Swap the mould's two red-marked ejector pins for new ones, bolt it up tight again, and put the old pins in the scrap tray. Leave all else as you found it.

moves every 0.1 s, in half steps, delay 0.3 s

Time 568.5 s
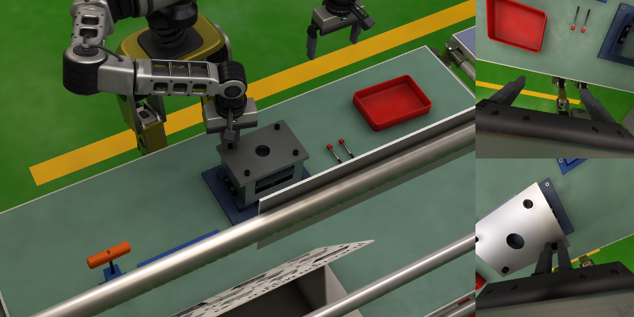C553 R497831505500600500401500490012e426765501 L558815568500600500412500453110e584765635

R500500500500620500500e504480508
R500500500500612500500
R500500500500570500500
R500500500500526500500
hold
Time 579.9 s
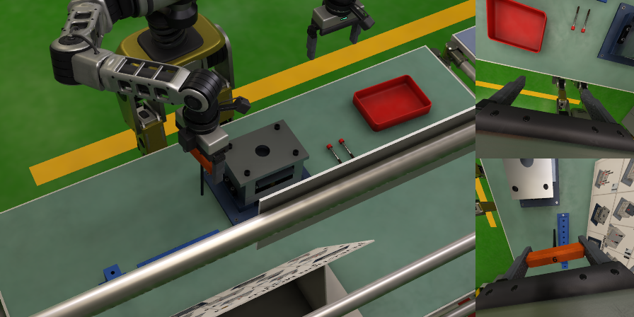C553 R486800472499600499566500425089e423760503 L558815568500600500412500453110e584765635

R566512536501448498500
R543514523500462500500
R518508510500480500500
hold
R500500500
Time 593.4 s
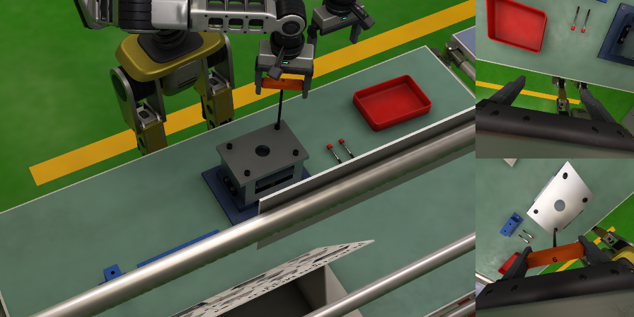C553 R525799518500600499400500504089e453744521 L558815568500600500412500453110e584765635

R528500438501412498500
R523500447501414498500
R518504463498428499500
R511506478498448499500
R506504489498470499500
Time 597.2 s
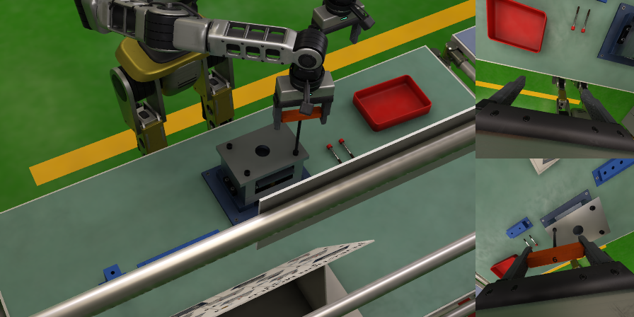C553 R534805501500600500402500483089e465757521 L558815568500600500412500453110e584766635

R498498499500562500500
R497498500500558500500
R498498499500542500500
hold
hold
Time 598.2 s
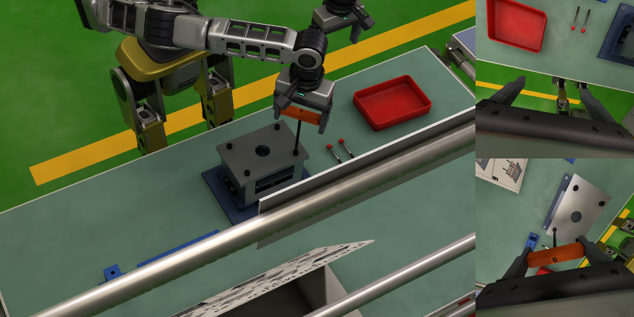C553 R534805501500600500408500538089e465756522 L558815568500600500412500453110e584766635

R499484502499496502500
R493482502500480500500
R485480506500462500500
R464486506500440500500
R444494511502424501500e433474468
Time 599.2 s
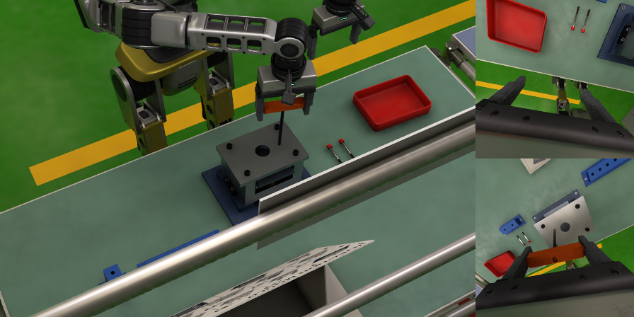C553 R523799503500600500404500473089e452750516 L558815568500600500411500453110e584765635

R439500512502416501500
R458504507500432503500
R475506505502450501500
R489506504502472501500
hold
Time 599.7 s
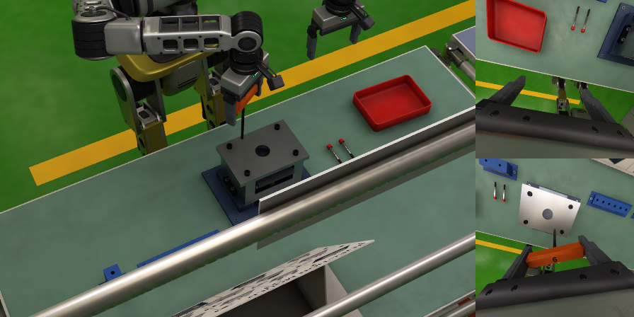C553 R503799507500600500452500412089e431750508 L558815568500600500412500453110e584765635

hold
R500498500
hold
hold
hold
R497502495
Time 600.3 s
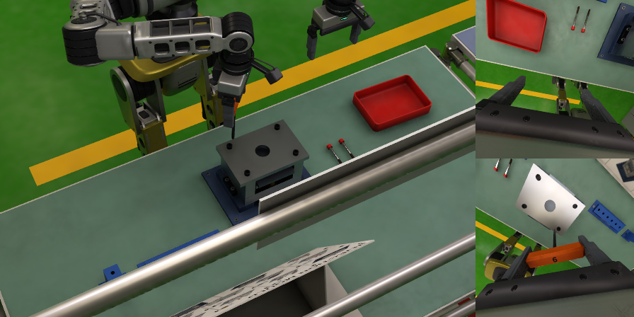C553 R499800508500600500474500403089e428752507 L558815568500600500412500453110e584765635

R493506489498500499500
R492508488
R492508491
R495508493
R497508495
hold
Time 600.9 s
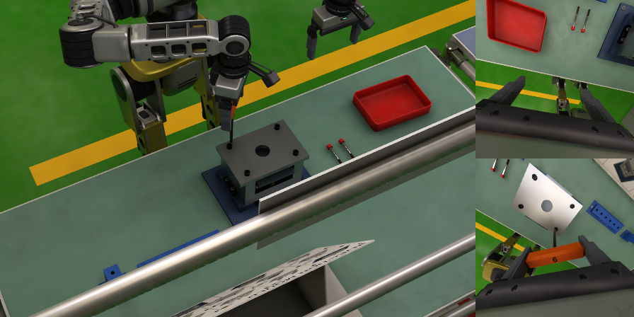C553 R498801506500600500474500403089e426753507 L558815568500600500411500453110e584765635

R498502499
R500506500
R500510500500504500500
R500508500500524500500
R500506497500542500500
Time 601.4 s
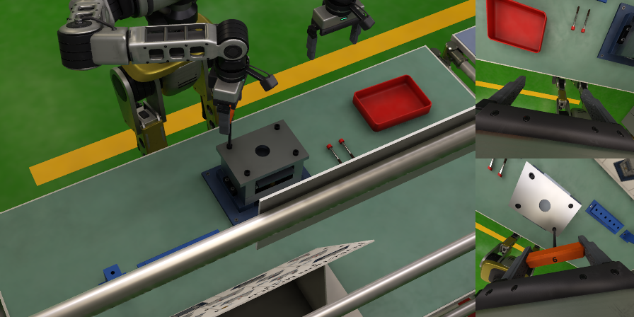C553 R497803505500600500474500403089e425754506 L558815568500600500412500453110e584765635

R498502499500552500500e499486507
R498502499500556500500
R498502499499558502500
R498502499499558502500
R498502499500560500500
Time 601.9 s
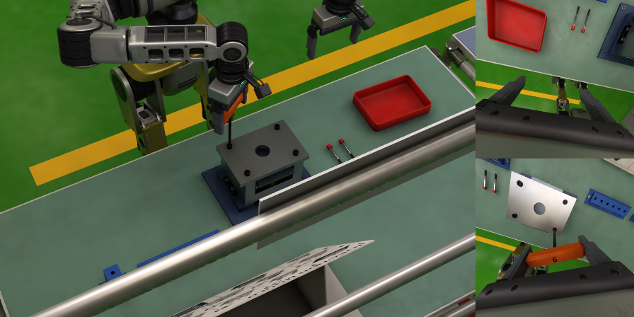C553 R497804505500600500447500415089e425753506 L558815568500600500412500453110e584765635

R498502499500560500500
R498502499500554500500
R498502499500546500500
R500502497500530500500
hold
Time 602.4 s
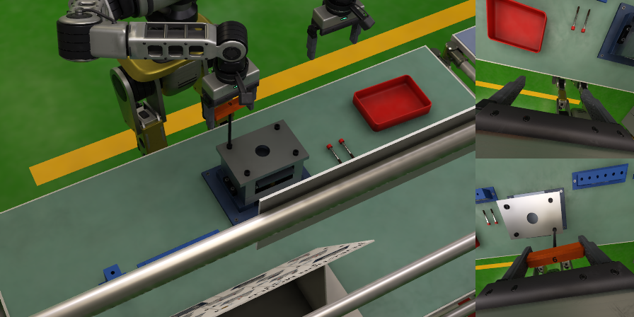C553 R497804505500600499414500448089e425750508 L558815568500600500412500453110e584765635

hold
R498502499500532500500
R498502499500550500500
R498502499500540500500
hold
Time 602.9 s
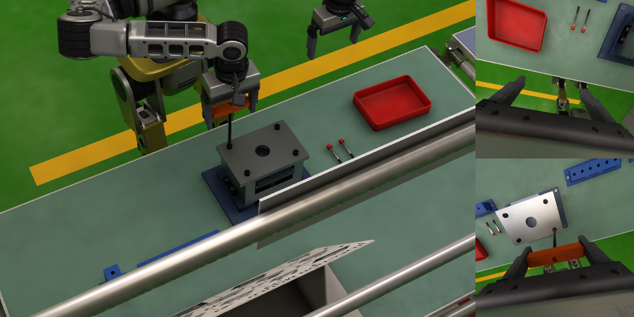C553 R497804505500600499408500461089e425749508 L558815568500600500412500453110e584765635

hold
R498502499500494500500e499496502
R498502499500480500500e497498500
R498500499500480500500
R498496499
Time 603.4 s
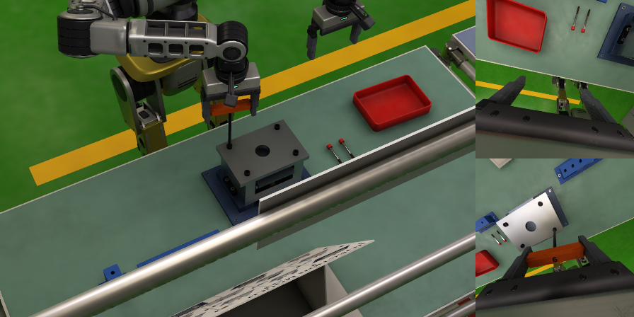C553 R497804505500600500403500477089e425748509 L558815568500600500412500453110e584765635

R498488499
R497482497
R492476488499498502500
R482476475500496500500
R459486449500496500500
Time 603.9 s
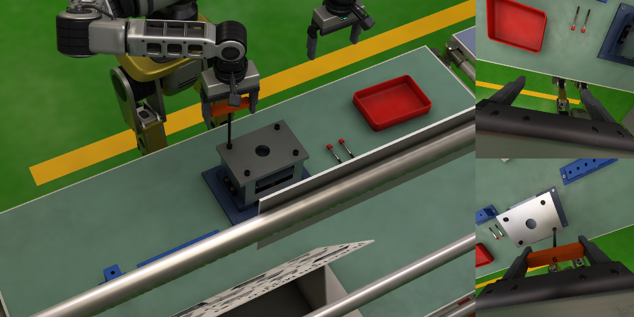C553 R497803505500600500405500468089e424748509 L558815568500600500411500453110e584765635

R439500426500494500500
R429508413500494500500
R427510409500494500500
R426510408500494500500
R426510408500494500500e463518498
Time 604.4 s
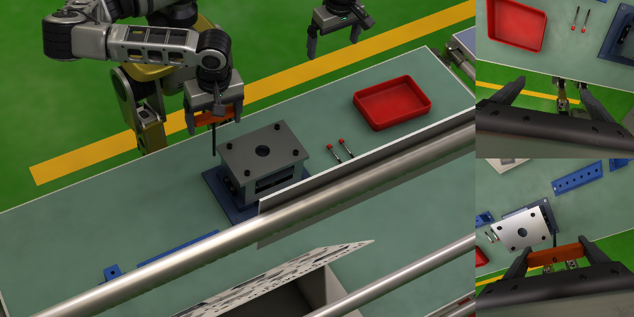C553 R487800493500600500407500464089e418750508 L558815568500600500412500453110e584765635

R426508408
R426508408499496502500
R426510408499494502500
R427510406500494500500
R426512408498494499500
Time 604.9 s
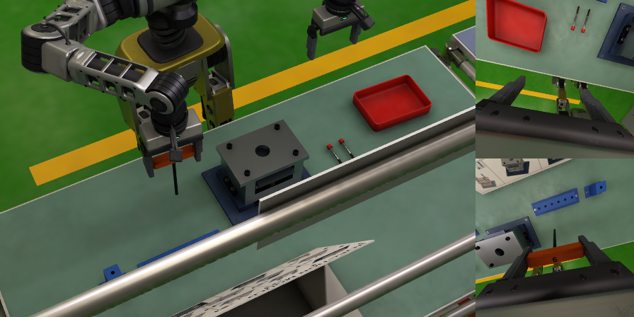C553 R467802468500600500409500460089e407756506 L558815568500600500412500453110e584766635

R428520412497494500500
R433536421499494502500
R444548433499494502500
R461546453
R476536472497496500500
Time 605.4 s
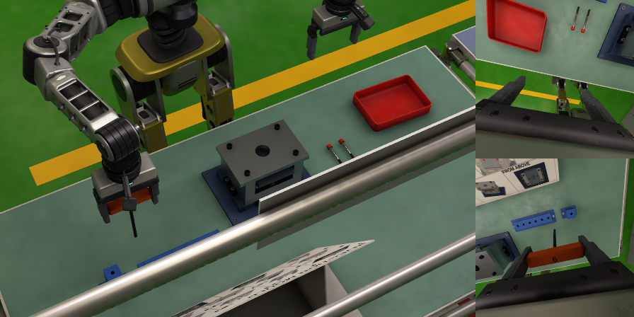C553 R447807444500600500411501455089e407762504 L558815568500600500412500453110e584765635

R489520488
hold
hold
hold
hold
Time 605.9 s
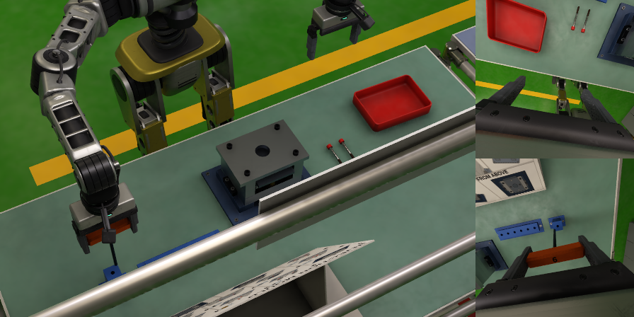C553 R439816435500600500412500452089e410768501 L558815568500600500412500453110e584765635

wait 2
R500500497
R497504495
R495506493
R494506492
R492506494
R495508496
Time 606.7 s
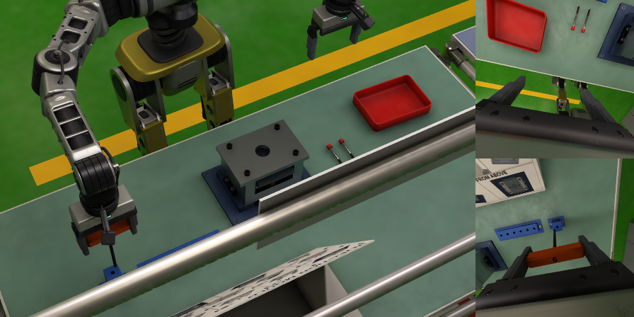C553 R438816435500600500412500452089e410769501 L558815568500600500412500453110e584765635

R497510495
R498510496
R500510500
R500510500
R500510500
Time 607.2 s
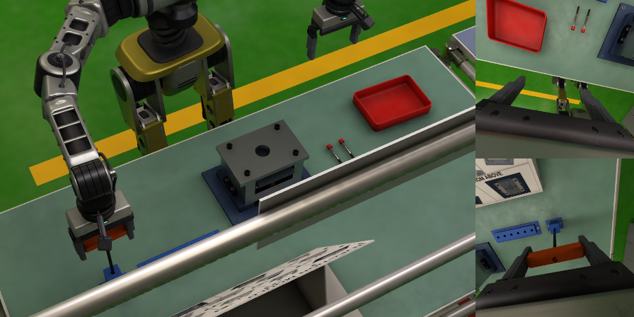C553 R437819433500600500412500452089e411770501 L558815568500600500411500453110e584765635

R500510500
R500510500
R500508500
hold
hold
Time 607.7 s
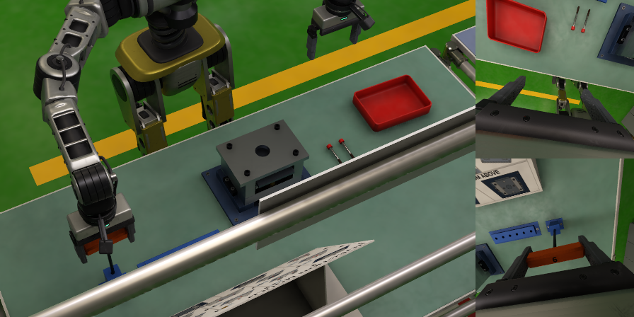C553 R437821433500600500412500452089e411771500 L558815568500600500412500453110e584765635

R500502500
R500516500
R500532500
R500542500
R500544500
R500540500
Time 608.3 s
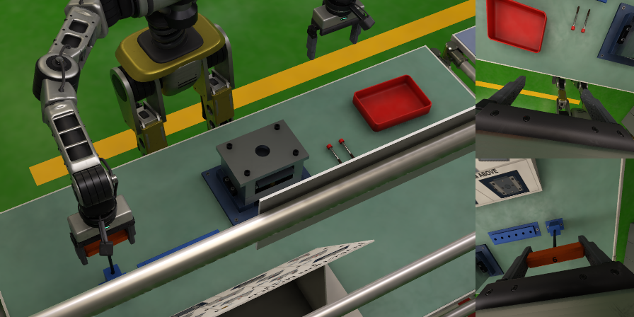C553 R437823433500600499412500452089e410772500 L558815568500600500412500453110e584765635

R500534500
R500520500
hold
hold
hold
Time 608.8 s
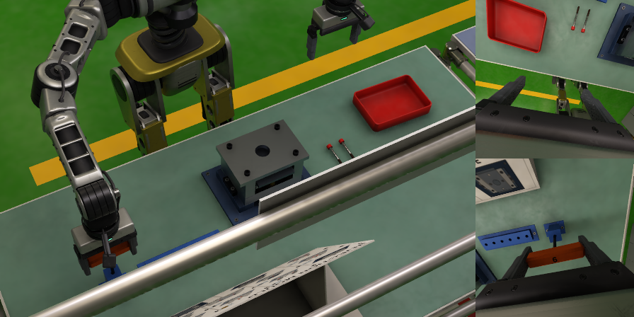C553 R437834433500600500412500452089e409777500 L558815568500600500412500453110e584765635

R500500500500500500521
hold
hold
hold
hold
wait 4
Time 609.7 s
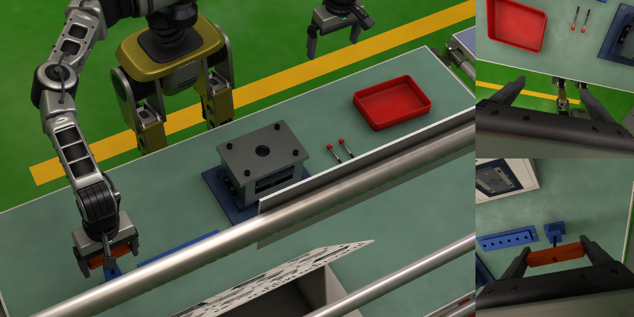C553 R437835433500600499412500452109e409777500 L558815568500600500412500453110e584765635

hold
R500478500 L501512486500500500493
R500452503 L503524468500500500477
R504426508e499460507 L504540449
R506414521 L504550436500500500482
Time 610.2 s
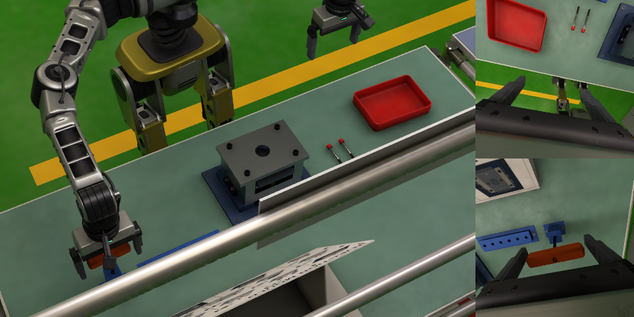C553 R437835433500600499412500452110e409777500 L558815568500600500412500453110e584765635

R515432548 L505554431
R520464573 L505552431
R526482591 L504554429498500499482
R531488604503500500500 L505560421
R535492612 L508564418500500500482e478524423
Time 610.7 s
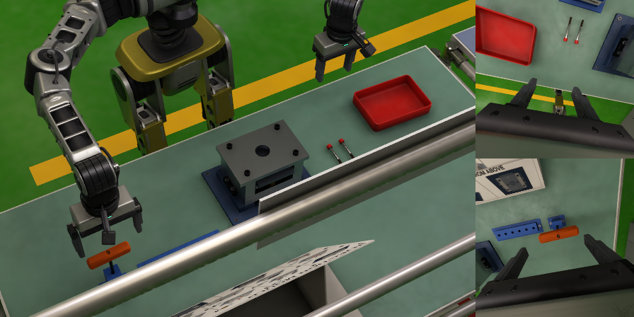C553 R439818438500600499412499452110e405768502 L559825555500600501411500453069e584767622

R534492613 L506566417e473526423
R532492615 L504568429498500499493
R534492616 L505572447
R535492612e485488511 L504566467
R533492605 L501552486
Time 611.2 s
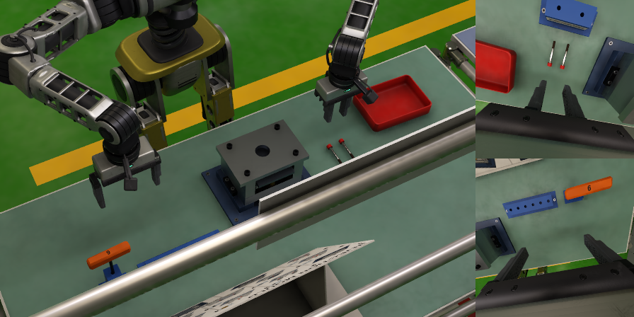C553 R446815462500600499413499452110e389766508 L560839536500600501412500453033e579774602

R527494590 L501532496
R519496565 L500514500
R512498539
hold
R502500504
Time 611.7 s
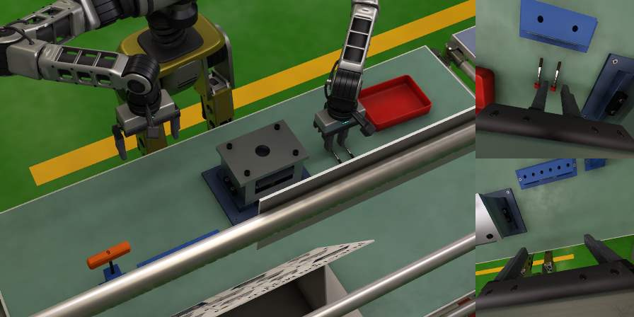C553 R455812493500600499413499452110e385763511 L561856526500600501411500454026e575782594

hold
hold
hold
L505512494499500502500
L506522489
L505526491
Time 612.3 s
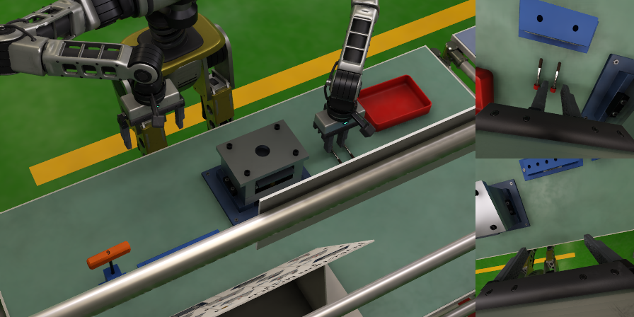C553 R456812498500600500413500452110e386763511 L561856526500600500411500453026e575782594

L501520496
L501512498
L500506500
hold
hold
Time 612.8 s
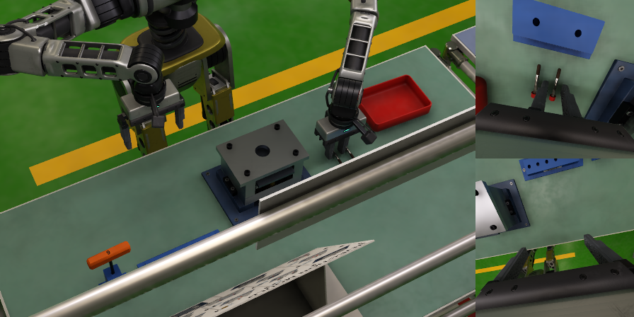C553 R456812498500600500413500452110e386763511 L562861525499600500411499453026e575785593

L500500500500500500474
hold
hold
hold
hold
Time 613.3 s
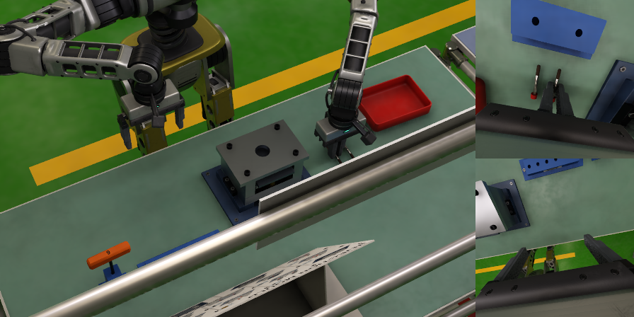C553 R456812498500600500413500452110e386763511 L562862525500600500411500454008e574785593

hold
L500478500
L500456500
L505434504500498500500
L514430514
L539448537500498500500
L563476562500498500500
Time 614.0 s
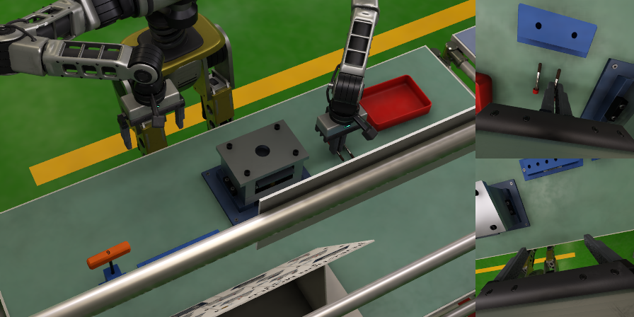C553 R456812498500600500413500452110e386763511 L562856525500600500411499454005e575783593

L579494578
L580500582500498500500e531492582
L579502580
L579498580
L580500582503498500500
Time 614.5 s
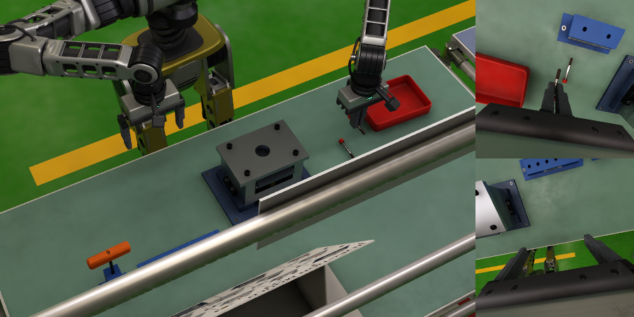C553 R456812498500600500413500452110e386763511 L576847539500600499412499452005e582778607

L580500579
L574500574
R500500500 L567502566500498500500
L547512547
L525522526
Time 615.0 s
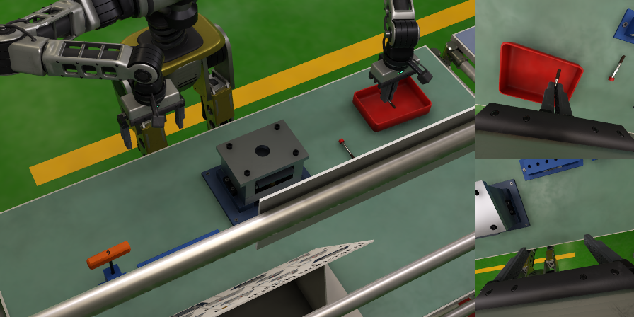C553 R456812498500600500413500452110e386763511 L597847560500600500413500451005e587779628

L511518509
hold
hold
hold
L498516499
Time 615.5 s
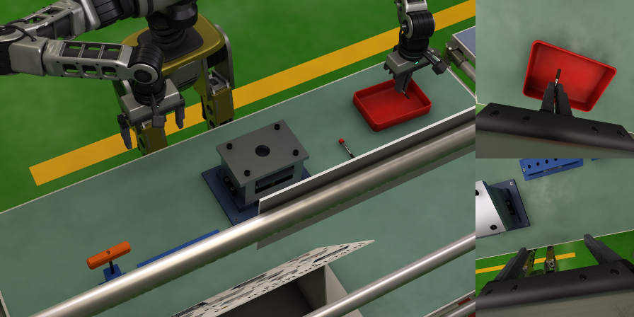C553 R456812498500600500412500452110e386763511 L606850569500600500413500450005e587781637

L498532499
L500542500
L500540500e501508493
L499532502e501504493
L500522500
L500512500
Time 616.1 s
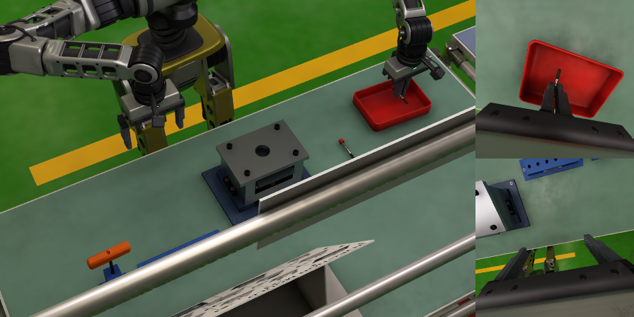C553 R456812498500600500413500452110e386763511 L606856568500600500413500450005e587783636

hold
hold
L500498500500500500515
hold
hold
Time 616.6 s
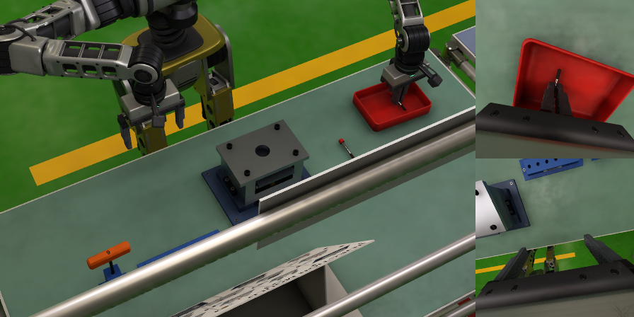C553 R456812498500600500413500452110e386763511 L606861568500600500413500450005e587784635

hold
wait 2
L500480500
L497456497
L481440479
L461442460
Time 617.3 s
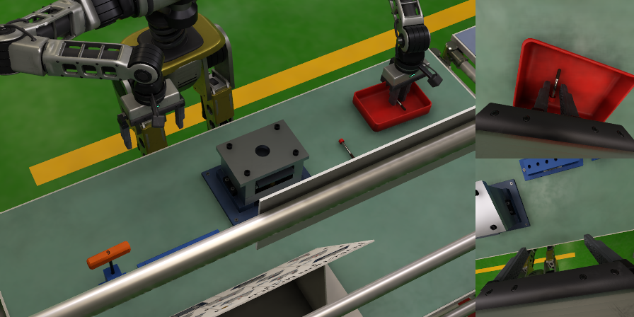C553 R456812498500600500413500452110e386763511 L606860569500600500413500450020e587784635

L438462436
L426484423501500498503e493482432
L420496418
L419496415500502500503
L419498415499504502500
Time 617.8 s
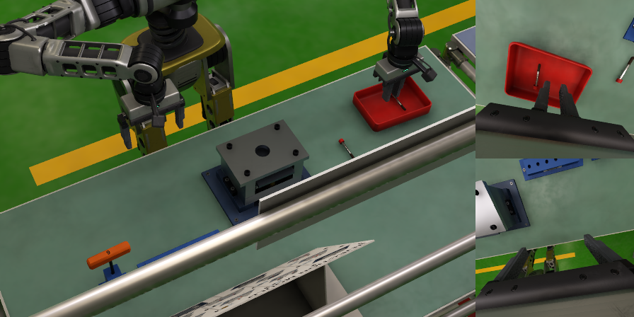C553 R456812498500600500413500452110e386763511 L596848558500600500413500450020e587780631

L420502418
L429516429500502500500
L443534443500502500500
L468544466500502500500
L489540485500502500503e491514482
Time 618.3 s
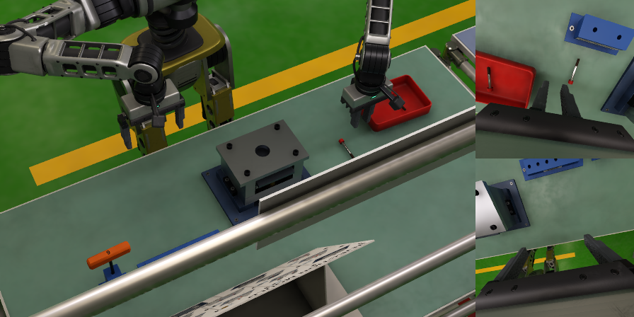C553 R456812498500600500413500452110e386763511 L574848537500600500413500452024e582778609

L500524497e497502495
Le500502500
L500500500
hold
hold
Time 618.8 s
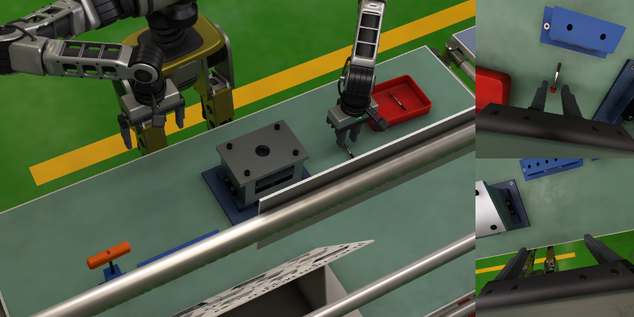C553 R456812498500600500413500452110e386763511 L569857530500600501412501453027e578782599

L503512497497502500500
L505524491
L504526493
L501520496
L500512500
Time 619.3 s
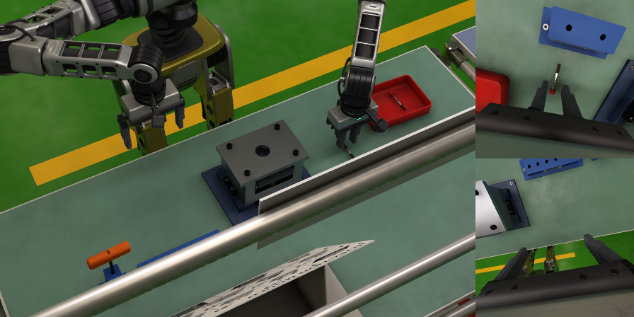C553 R456812498500600500413500452110e386763511 L569858530500600500411500454027e578783599

hold
L500502500
L500500500500500500473
L500500500
hold
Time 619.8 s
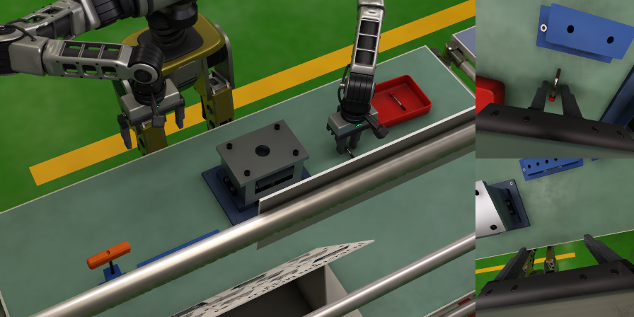C553 R456812498500600500413500452110e386763511 L569862529500600499411500454027e578785598

hold
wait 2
L500476500
L502452501
L506432508
L515430523500498500500
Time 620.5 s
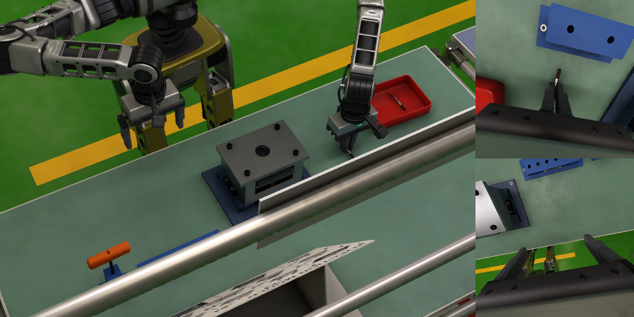C553 R456812498500600500413500452110e386763511 L569862529500600500411500454005e578785598

L539450553500496500500
L560480581e531484582
L571498597502498501500e531494595
L571500597502498501500e523498594
L569500593503496500500
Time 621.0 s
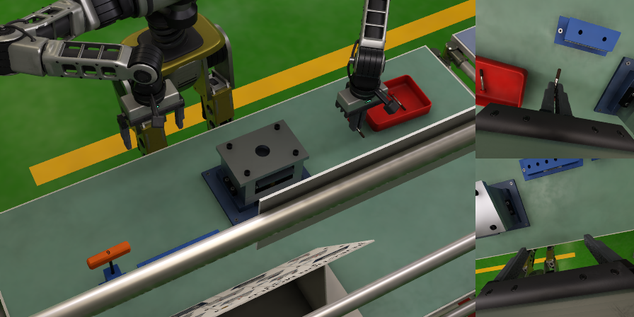C553 R456812498500600500413500452110e386763511 L575847537500600499412500452005e581778606

L562502585
L544512560
L525522533500498500500
L508518512
hold
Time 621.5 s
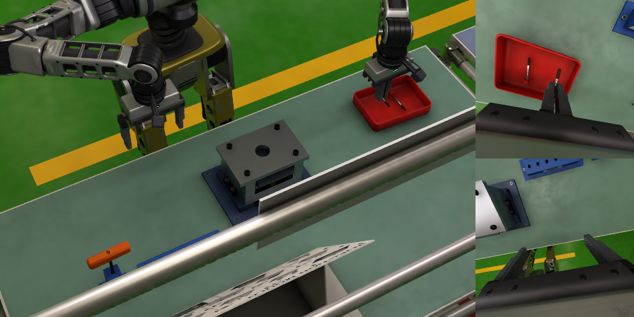C553 R456812498500600500413500452110e386763511 L593847561500600500413500450005e587778630

L500500500
hold
hold
L500516500
L500534500
L500542500
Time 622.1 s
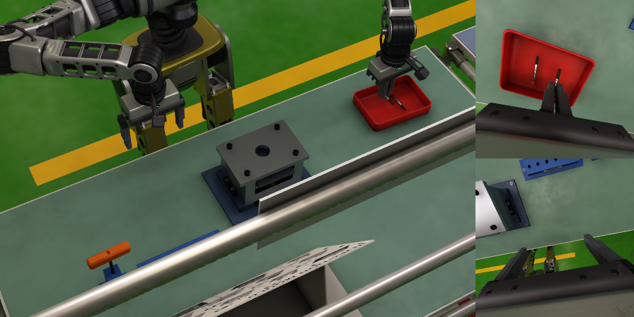C553 R456812498500600500413500452110e386763511 L595850564500600500414500450005e587780634

L500540500
L500532500
L500522500
L500512500
L500504500
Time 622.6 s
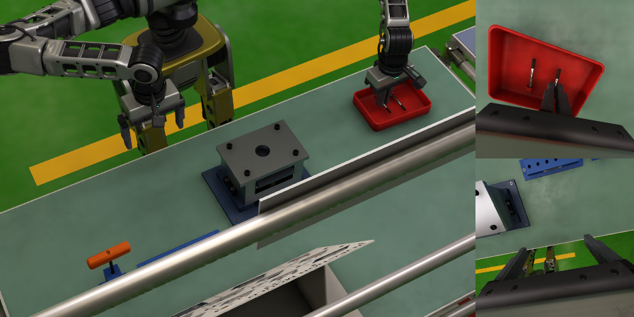C553 R456812498500600500413500452110e386763511 L595859564500600500414500450005e587783633

hold
hold
L500498500500500500515
hold
L500500500
hold
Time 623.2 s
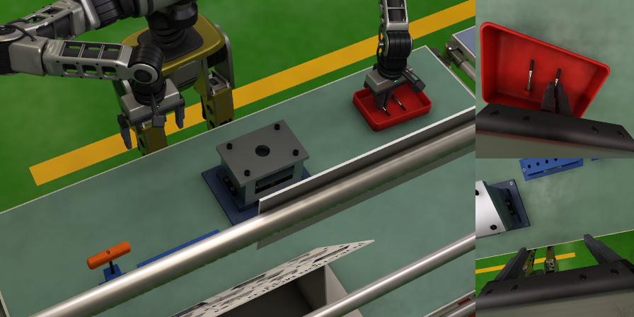C553 R456812498500600500413500452110e386763511 L595861564500600500414500450005e587784632

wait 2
L500480500
L500458500
L500432500
L500414500e497464510
L500400500
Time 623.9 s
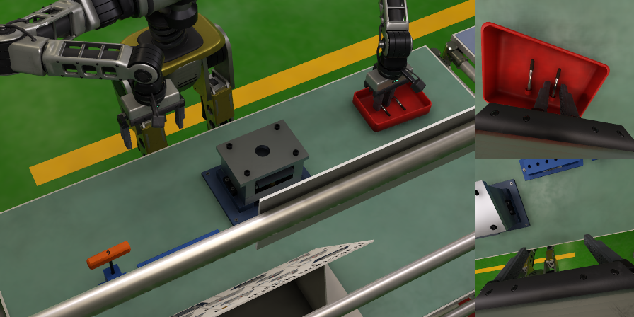C553 R456812498500600500413500452110e386763511 L595859564500600500414500450020e587783632

L497394500500502500500
L492394501
L480398502502502501500
L452414505502502501500
L424436507500504500528
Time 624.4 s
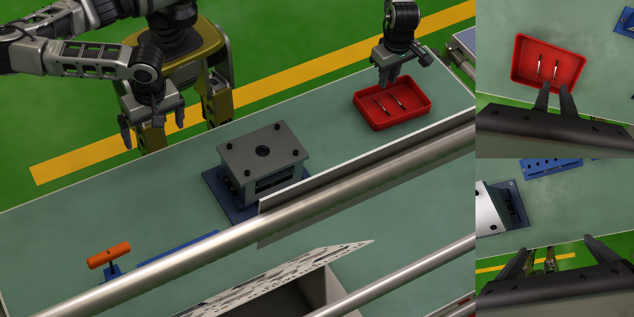C553 R456812498500600500413500452110e386763511 L594836564500600499413500450020e586775635

L405462512
L399482513502502501540e495478503
L402492512502502501529e495480496
L409496510502502501540
L431498508502502501533
